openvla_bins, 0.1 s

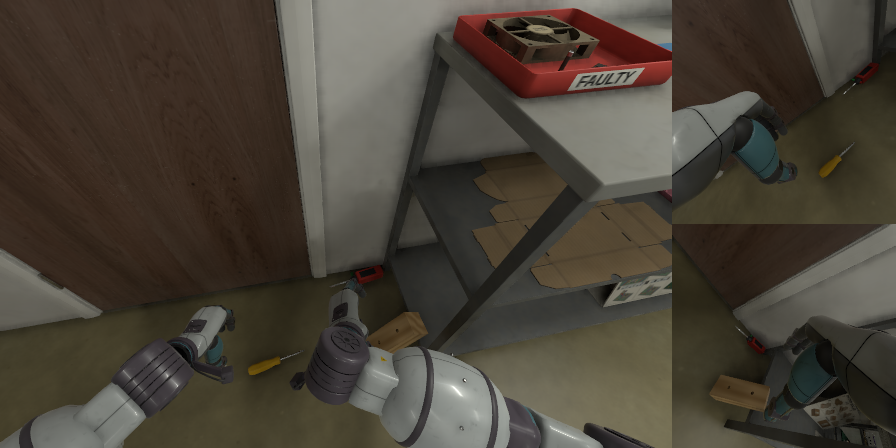R 62 231 689, 47 44 76, -21 -79 58, 110, tips 21 -7 153, 30 123 155, 6 124 154. L -264 280 688, 0 63 78, 9 77 -63, 56, tips 21 -20 153, 30 -96 155, 6 -96 155. Base. Head -6 52. Camera 1052, 0 -62 -78

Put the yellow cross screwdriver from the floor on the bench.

128 132 132 128 128 128 237 128 128 128 128 128 128 128 128 128 128 131 133 128 128 128 120 128 128 128 128 128 128 128 128 128 128 128 128 128 128
